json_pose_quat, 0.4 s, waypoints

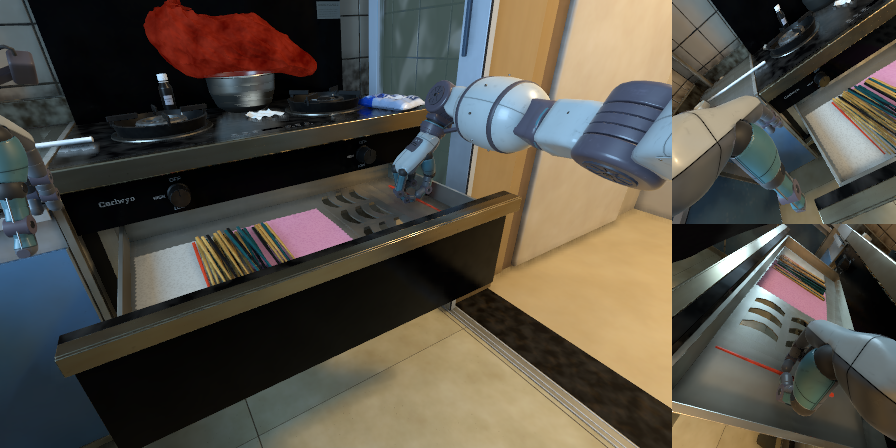R 917 -477 18, -1 -11 -99, 14 98 -11, 0, tips 24 47 133, 28 68 136, 9 56 79. L 825 252 209, 0 0 -100, -100 0 0, 119, tips 21 13 152, 30 -130 154, 6 -130 154. Camera 268 90 403, 79 -40 -47, -48 -88 -5
{"right": {"position": [0.917, -0.477, 0.018], "rotation": [0.003, -0.071, -0.996, 0.055], "gripper": 0.000, "thumb": [0.024, 0.047, 0.133], "index": [0.028, 0.068, 0.136], "middle": [0.009, 0.056, 0.079]}, "left": {"position": [0.825, 0.252, 0.209], "rotation": [0.000, -0.707, 0.707, 0.000], "gripper": 0.119, "thumb": [0.021, 0.013, 0.152], "index": [0.030, -0.130, 0.154], "middle": [0.006, -0.130, 0.154]}}

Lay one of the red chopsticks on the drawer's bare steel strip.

{"right": {"position": [0.918, -0.478, -0.001], "rotation": [0.002, -0.071, -0.996, 0.058], "thumb": [0.025, 0.055, 0.129], "index": [0.029, 0.060, 0.131], "middle": [0.009, 0.056, 0.080]}}
